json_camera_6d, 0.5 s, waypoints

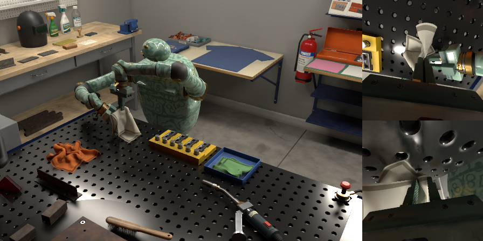R -318 15 2069, 76 57 32, -1 -47 88, 22. L -309 -66 1953, -5 91 41, -83 -27 49, 2. Base. Camera 1026, 1 -88 -47
{"right": {"position": [-0.318, 0.015, 2.069], "rotation": [-0.651, 0.674, 0.349, -0.015, -0.471, 0.882], "gripper": 0.022}, "left": {"position": [-0.309, -0.066, 1.953], "rotation": [-0.559, 0.316, -0.766, -0.827, -0.273, 0.491], "gripper": 0.002}, "base": [0.000, 0.000, 0.000]}

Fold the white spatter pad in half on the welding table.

{"right": {"position": [-0.317, 0.016, 2.068], "rotation": [-0.654, 0.674, 0.343, -0.015, -0.465, 0.885], "gripper": 0.012}, "left": {"position": [-0.309, -0.066, 1.953], "rotation": [-0.559, 0.316, -0.766, -0.827, -0.273, 0.491], "gripper": 0.000}, "base": [0.000, 0.000, 0.000]}
